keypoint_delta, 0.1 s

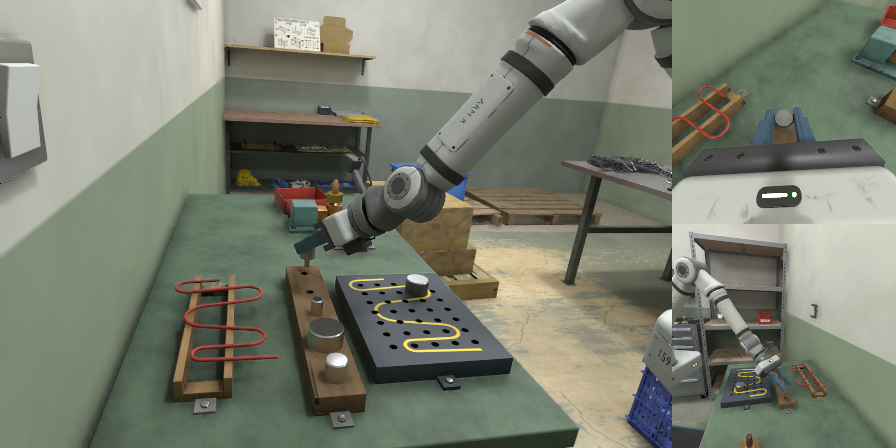R -28 288 721, -68 57 46, 56 0 83, 27. Camera 371, 2 33 95, 100 -7 0

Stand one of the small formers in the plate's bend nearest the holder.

R528480489515499522485499477
